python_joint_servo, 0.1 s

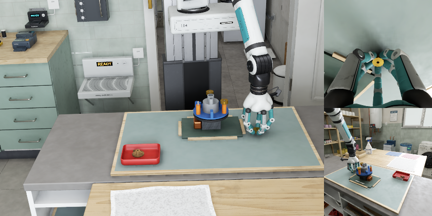R joints -16 60 84 0 36 40, 632 168 28, 0 0 -100, 92 -40 0, 22, tips 0 -19 147, 19 -6 146, 11 16 146, -11 15 147, -19 -6 146. Torso joints 834. Base. Camera 2062 -191 849, -90 1 -44, 4 100 -6
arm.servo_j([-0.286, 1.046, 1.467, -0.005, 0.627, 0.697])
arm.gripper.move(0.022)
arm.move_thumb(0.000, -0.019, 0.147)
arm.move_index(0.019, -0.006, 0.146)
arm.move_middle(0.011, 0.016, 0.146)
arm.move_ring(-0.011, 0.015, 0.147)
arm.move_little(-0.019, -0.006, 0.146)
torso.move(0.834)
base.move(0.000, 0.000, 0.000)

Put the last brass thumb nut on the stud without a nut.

arm.servo_j([-0.286, 1.021, 1.478, -0.006, 0.642, 0.655])
arm.gripper.move(0.007)
arm.move_thumb(0.000, -0.009, 0.142)
arm.move_index(0.007, -0.003, 0.140)
arm.move_middle(0.003, 0.005, 0.140)
arm.move_ring(-0.002, 0.003, 0.140)
arm.move_little(-0.007, -0.002, 0.141)
